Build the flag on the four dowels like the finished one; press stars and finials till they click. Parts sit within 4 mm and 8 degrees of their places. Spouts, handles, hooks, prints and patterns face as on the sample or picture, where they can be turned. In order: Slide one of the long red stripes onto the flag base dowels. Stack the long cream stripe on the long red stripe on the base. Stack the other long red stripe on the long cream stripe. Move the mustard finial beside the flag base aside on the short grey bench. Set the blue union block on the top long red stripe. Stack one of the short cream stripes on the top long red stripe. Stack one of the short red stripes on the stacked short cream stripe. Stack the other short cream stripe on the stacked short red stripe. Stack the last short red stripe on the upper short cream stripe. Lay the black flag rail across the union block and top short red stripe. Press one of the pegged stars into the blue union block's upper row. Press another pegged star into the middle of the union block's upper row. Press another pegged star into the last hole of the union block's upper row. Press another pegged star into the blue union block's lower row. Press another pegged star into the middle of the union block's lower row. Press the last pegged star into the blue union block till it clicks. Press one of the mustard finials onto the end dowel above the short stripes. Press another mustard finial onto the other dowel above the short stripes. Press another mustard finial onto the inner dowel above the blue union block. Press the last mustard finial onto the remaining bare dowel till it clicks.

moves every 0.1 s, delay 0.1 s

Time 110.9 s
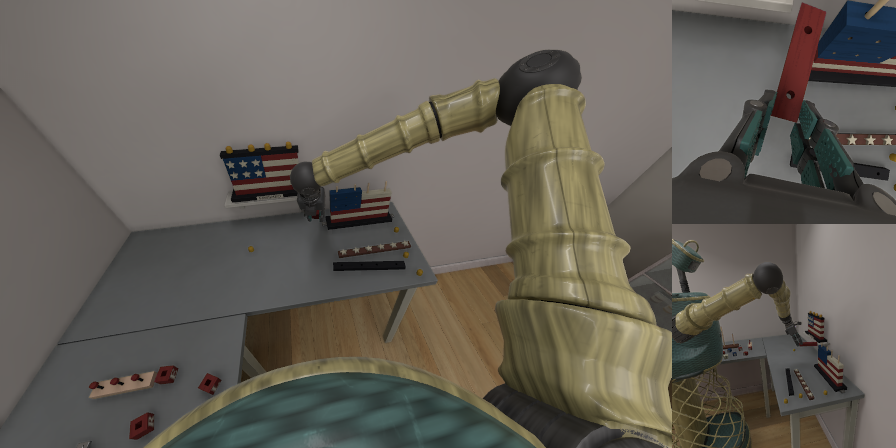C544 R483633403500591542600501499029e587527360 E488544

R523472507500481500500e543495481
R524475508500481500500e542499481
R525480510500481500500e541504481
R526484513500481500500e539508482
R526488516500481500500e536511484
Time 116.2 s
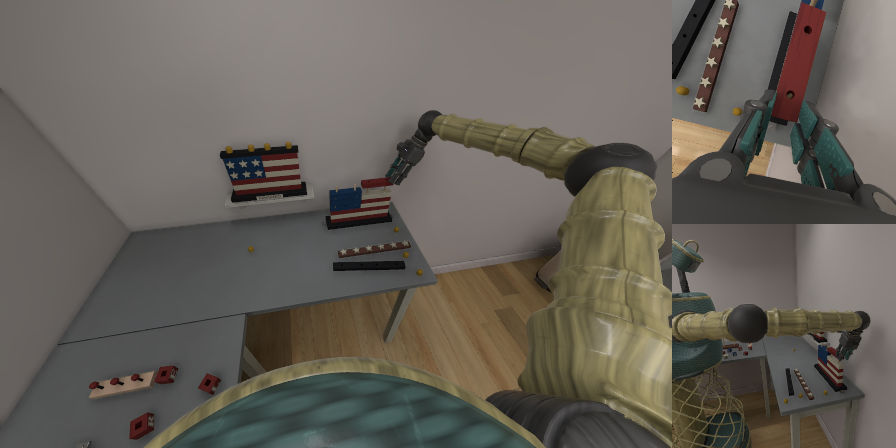C544 R561628452458591493482500598029e634560346 E488544

R500520500e501513501
R500516500e500508501
R499509500e500504500
R499504499e500501500
hold
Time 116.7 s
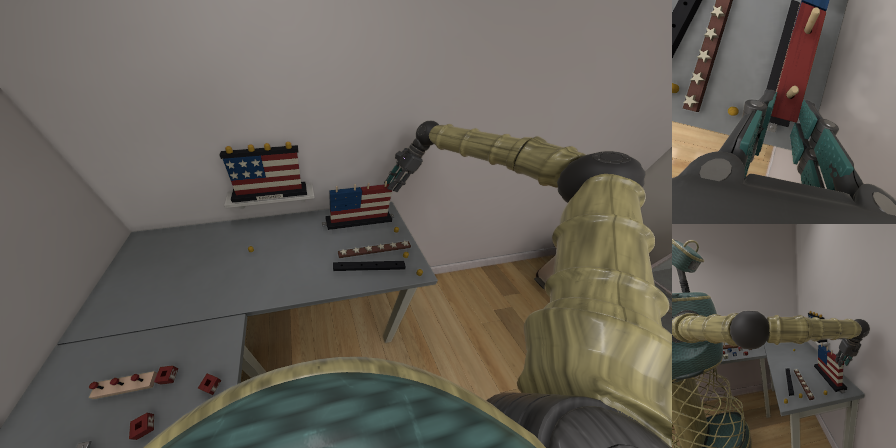C544 R560636452458590493482499598030e634565347 E488544

R499500499500500500500
hold
R499500500500500500517
hold
hold
R500500499
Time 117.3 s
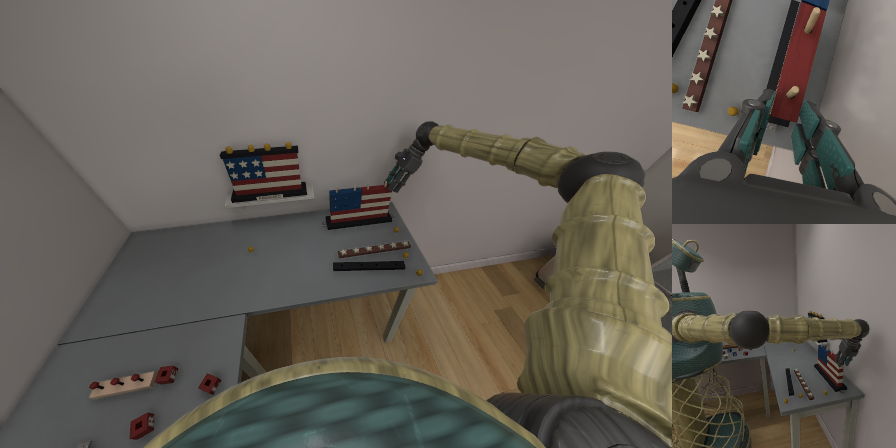C544 R560637452458590493482499598041e634565347 E488544

R501499499
R506494501
R513489502
R522484501
R526482499
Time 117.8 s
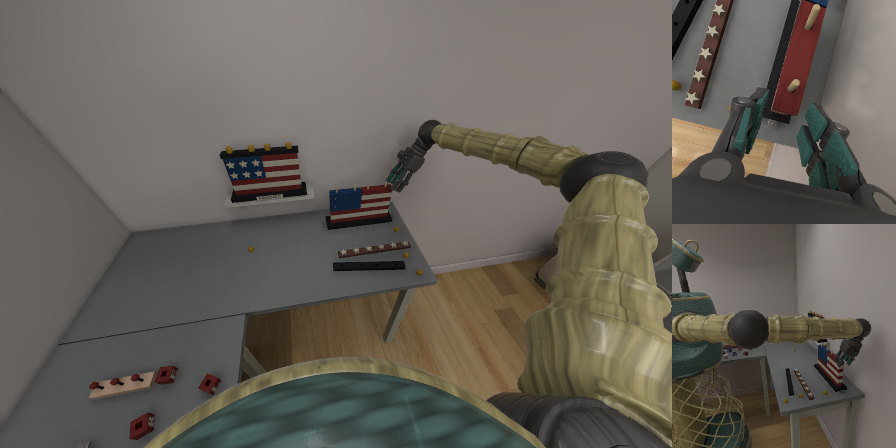C544 R562635452458590493482499598047e635564346 E488544

R519490489500501499500
R507503476500502498500
R498513462500502497500e526502476
R493518454500502496500e528504472
R492522450500503496500e526503473
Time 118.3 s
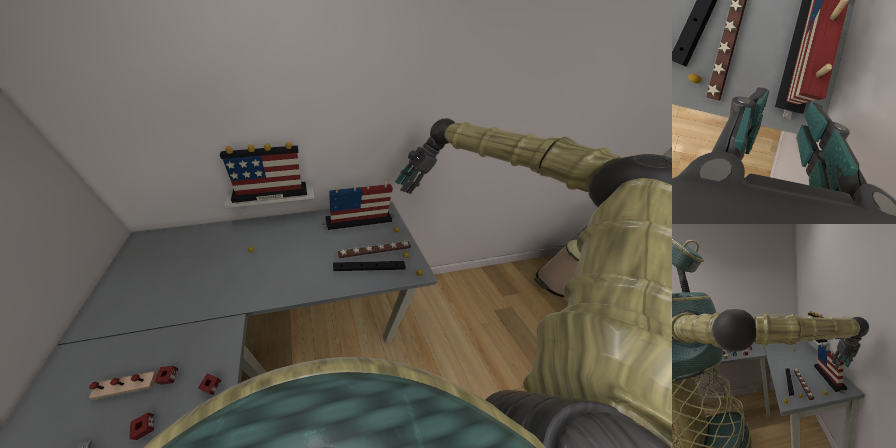C544 R571633443460591494484499599047e644563337 E488544

R491522449500503496500e524504474
R491522449500503496500e522506475
R491523448500503496500
R491523449500502497500
R491522450499502497500
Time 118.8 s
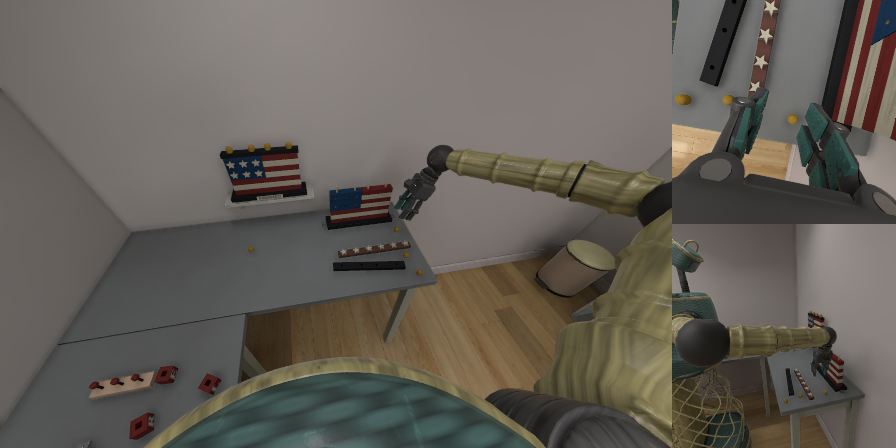C544 R567646415467594497490499600047e657565323 E488544

R491523450499503496500
R491523450500503496500e513509481
R492524452500503496500e512511483
R493524455499502496500
R494519469499502498500
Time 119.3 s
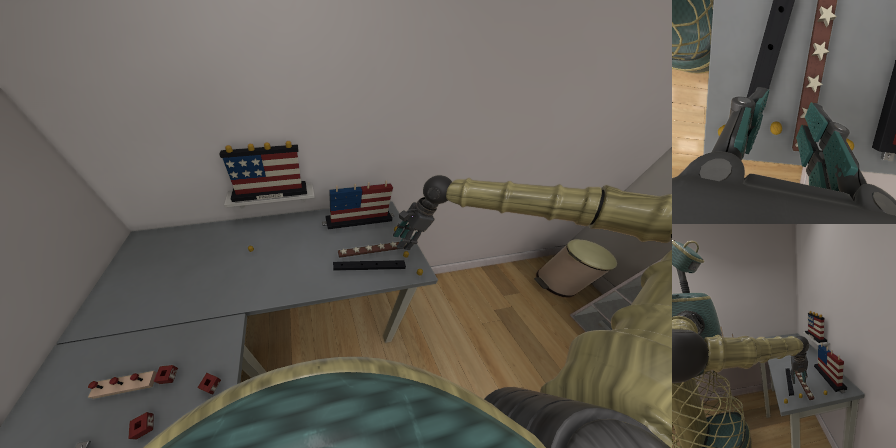C544 R562658388474596499496499600047e665569312 E488544

R496515482500501499500
R498507493500500499500
R500503497
hold
hold
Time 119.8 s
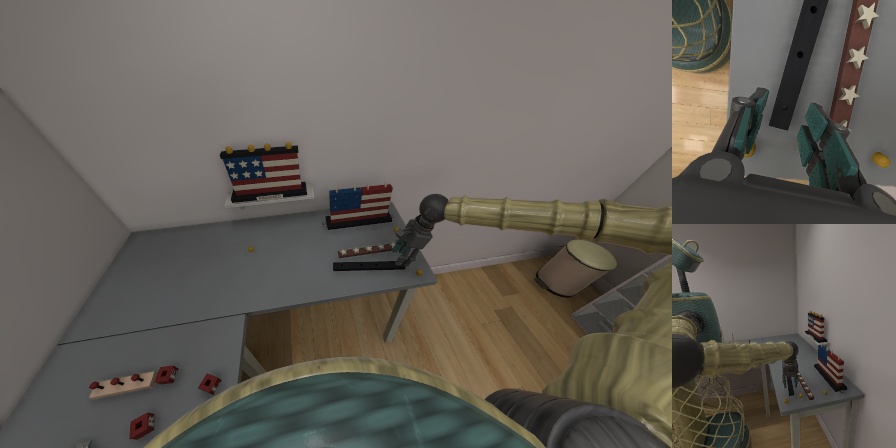C544 R560665379476597500497500600047e666571310 E488544

R499499500
hold
R500502500
R501508501
R501515501
R501520502
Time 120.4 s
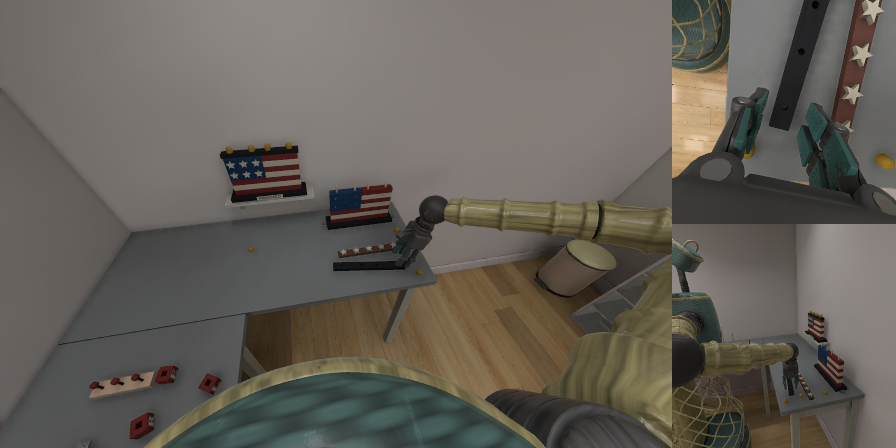C544 R561668379476597499497500600047e666571311 E488544

R500519502
R500516500
R499511499
hold
hold
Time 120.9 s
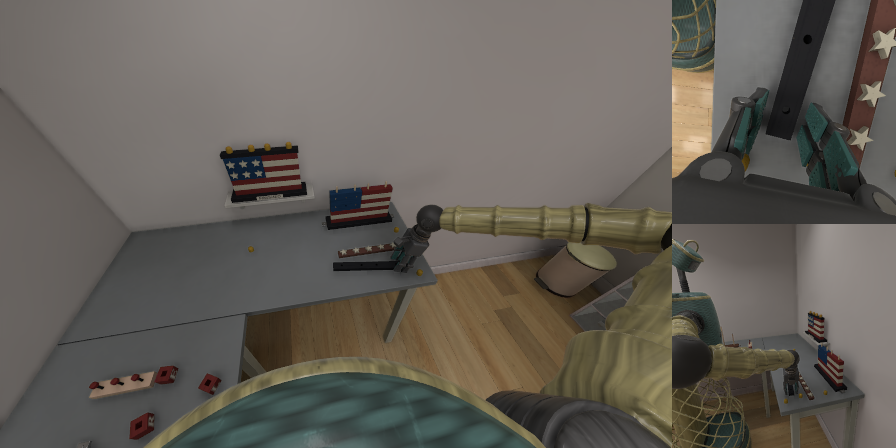C544 R561677379476597499497500600047e664572314 E488544

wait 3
R500499500
hold
R500500500
hold
hold
R499499500500500500460
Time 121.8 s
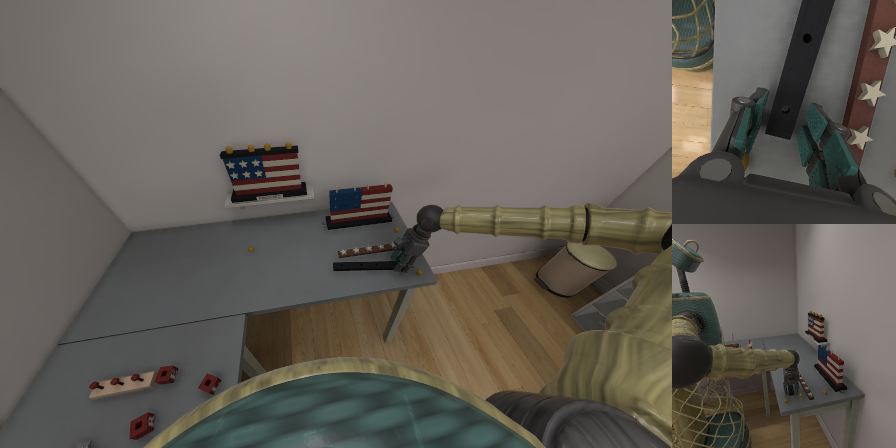C544 R561676380476597499497500600047e664572314 E488544

R499499500500500500460
R500499500500500500460
R500500500500500500490
R500499500500500500490
R499493499500500500490
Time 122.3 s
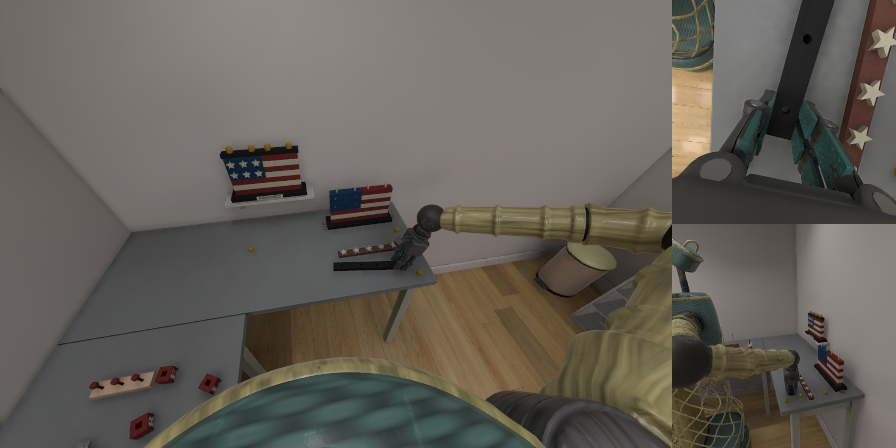C544 R561676380476597499497500600030e664572314 E488544

R499484500e504499494
R498474505e503499495
R497468512500499500500e500493500
R495466524500498500500e494489509
R492466533500498500500
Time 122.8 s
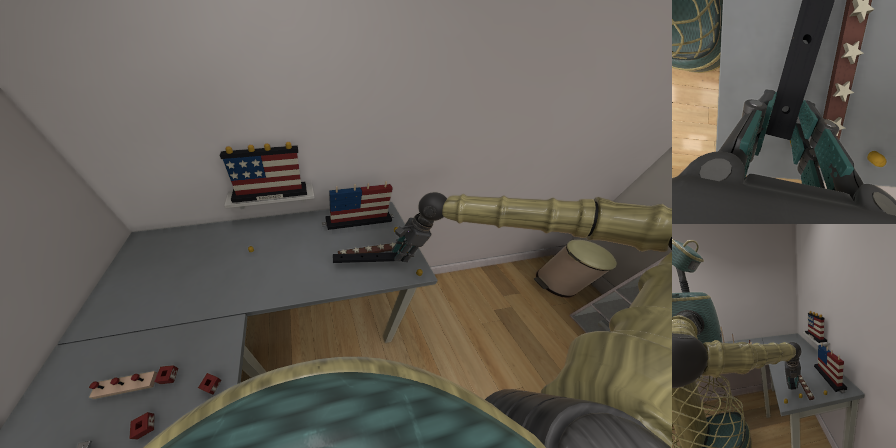C544 R561665384476597499496500600030e665571312 E488544

R491466538499498500500
R492465538500498500500
R492465538500498500500
R492465538501497500500e483488520
R492465538
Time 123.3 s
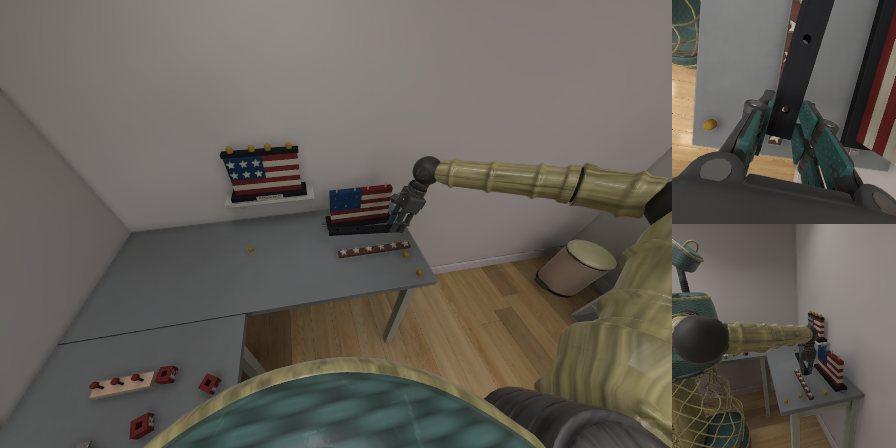C544 R556646404476597497492501600030e656563323 E488544

R492466538500498500500
R492465538500498500500
R491466538500497500500e477486521
R491467540e475488522
R491471541501498499500e473491523
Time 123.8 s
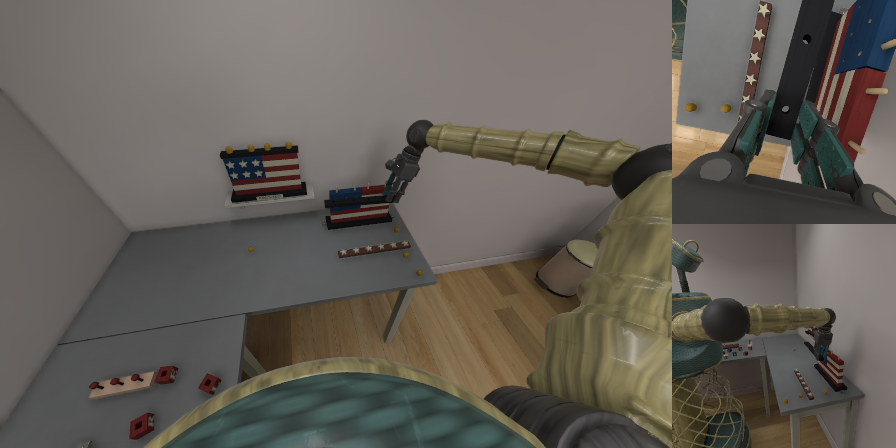C544 R552627425476597496487501599030e645555335 E488544

R491477543501498499500
R491484543501498500500
R493494537501498500500
R495503528501498500500
R497506515
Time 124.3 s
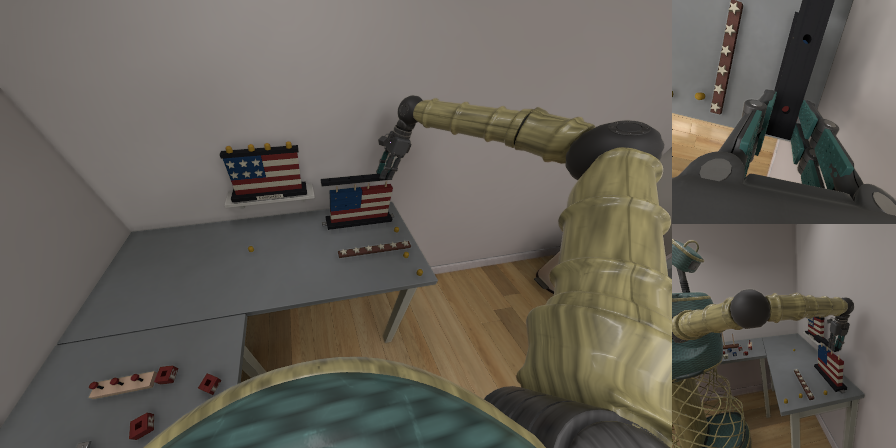C544 R548618447477597495483501599030e629551348 E488544

R499504505
hold
hold
hold
hold
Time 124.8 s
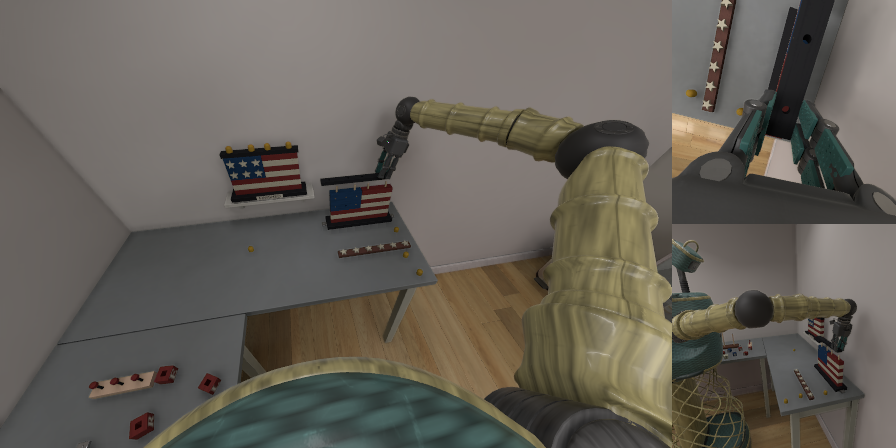C544 R548620450477597496482500598030e626551350 E488544

hold
R503500500e502504500
R507502500e504505499
R512505501e506505497
R515507502
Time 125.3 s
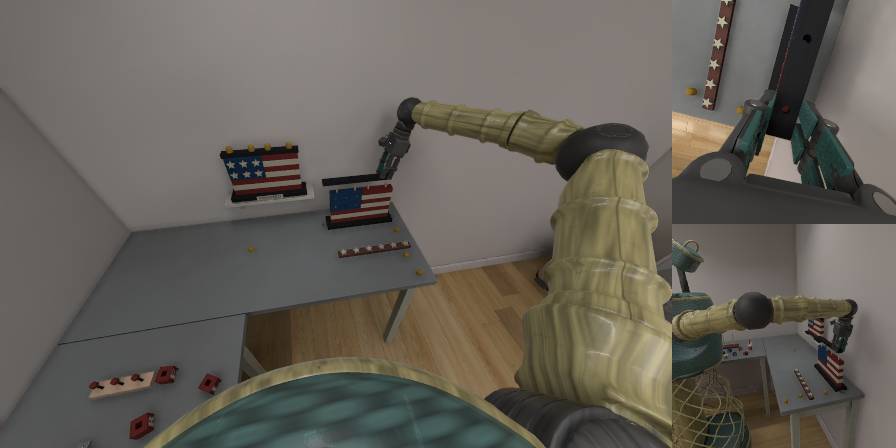C544 R550621450477597496482500598030e627553350 E488544

R514506502501500500500
R509504501
R504504500
R500504500
R499505500
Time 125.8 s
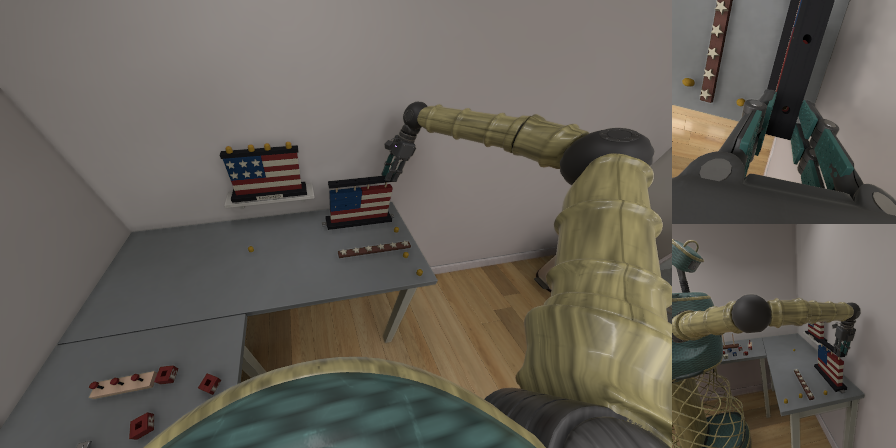C544 R556624451477597497482499598030e629554348 E488544

R499505499
R499505499
R499506500
hold
hold
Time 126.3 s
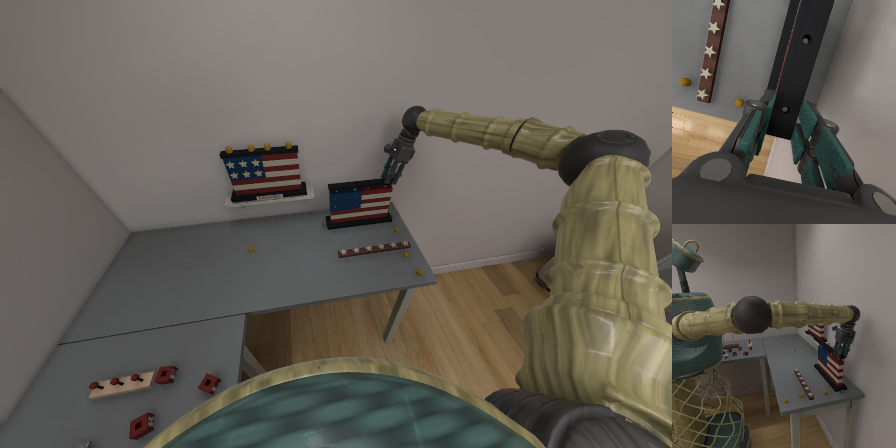C544 R555627451477597497482499598030e629555349 E488544

hold
R499504499
R499509499
R500510500
R500508500
hold
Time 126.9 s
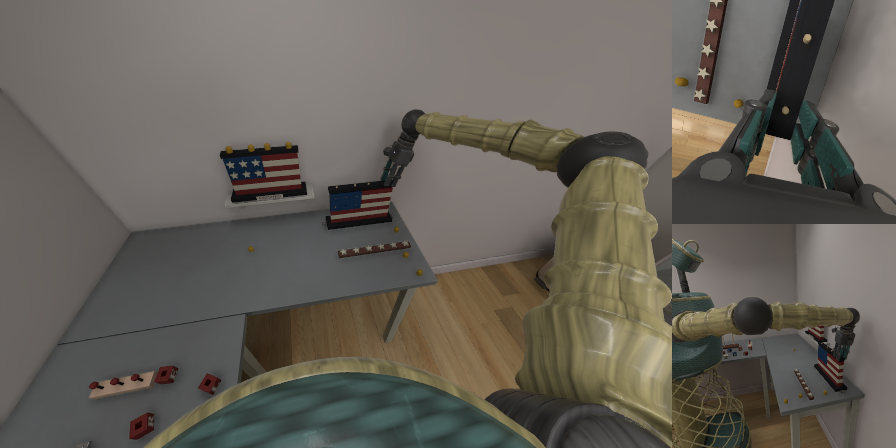C544 R555630451477597497482499598030e629556349 E488544

R499501499
hold
hold
R499501500500500499510
R499501500500500499507
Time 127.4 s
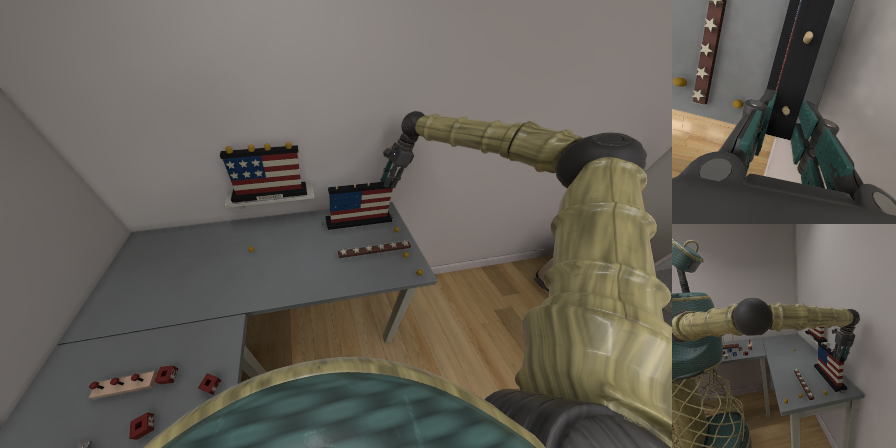C544 R555631451477597497482499598030e629557349 E488544

hold
R500500499500500500500
R500498499
R501492500e502502499
R503484500
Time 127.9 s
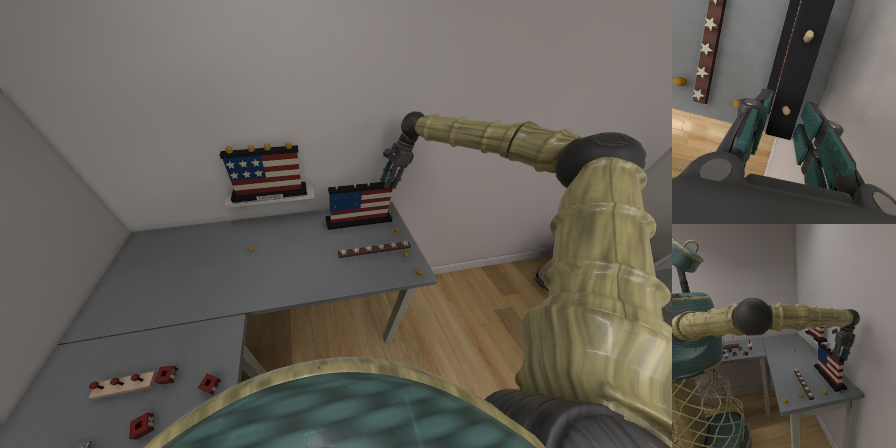C544 R555631451477597496482499598037e629557349 E488544

R505477497
R506475492
R504485479500500498500
R500497468500500497500
R491510461500500497500e519500484
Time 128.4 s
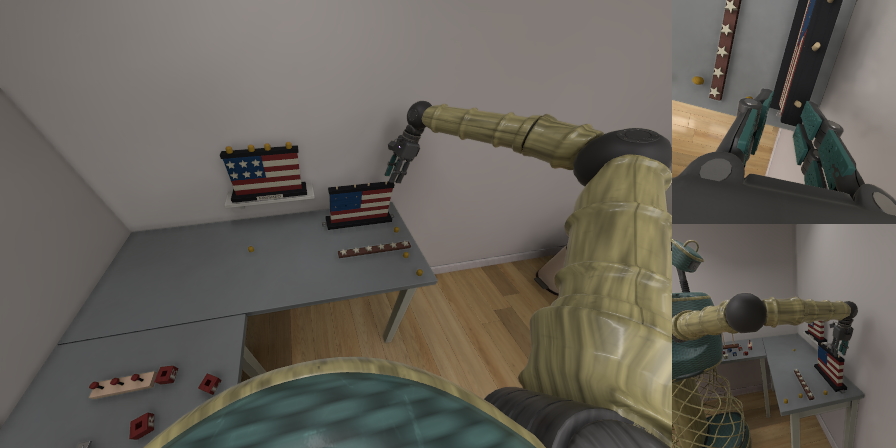C544 R558622445479598497482499598037e633553345 E488544

R481518459501500496500e514504489
R472524461500500496500
R468526465500500496500
R466527469500500496500
R465527470500500496500e489502510
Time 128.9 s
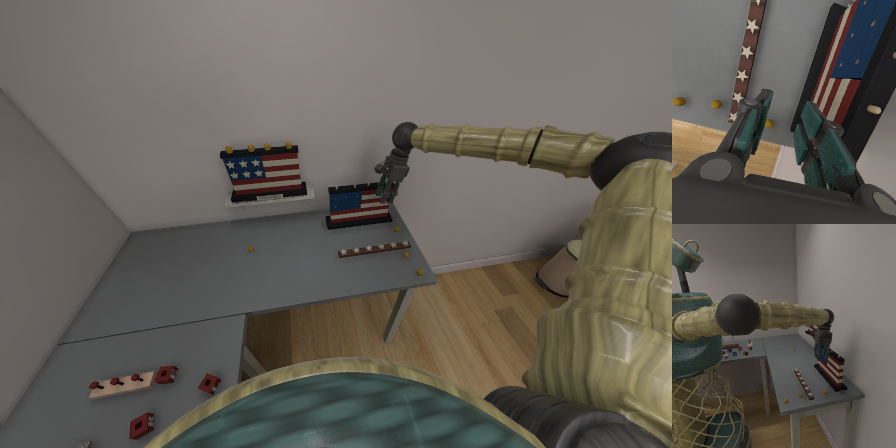C544 R546633424486599498482499598037e638553341 E488544

R465528471500500497500e487505512
R465528471500500497500e485504513
R465527472500500497500
R464527471501500497500
R465528471501500496500
